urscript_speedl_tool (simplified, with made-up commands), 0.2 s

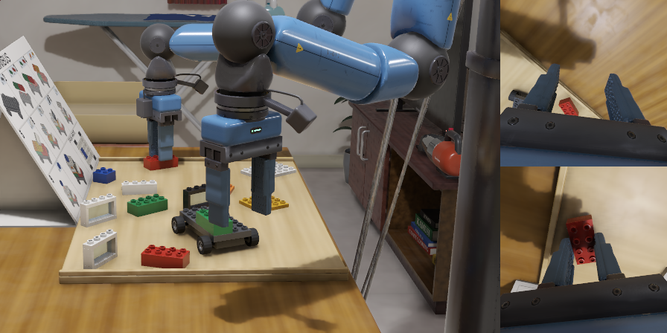R -172 439 1646, 1 100 0, 55 0 -83, 30. L -4 339 998, 0 100 0, -73 0 -68, 62. Base. Camera 482, 1 27 96, 100 -2 0

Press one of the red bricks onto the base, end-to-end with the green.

right: speedl(in_tool([-0.001, -0.001, 0.002, 0.00, 0.00, 0.00]), a=5)
right: rq_move(219)
left: speedl(in_tool([0.000, 0.000, 0.000, 0.00, 0.00, 0.00]), a=5)
left: rq_move(87)
set_base([0.000, 0.000, 0.00])
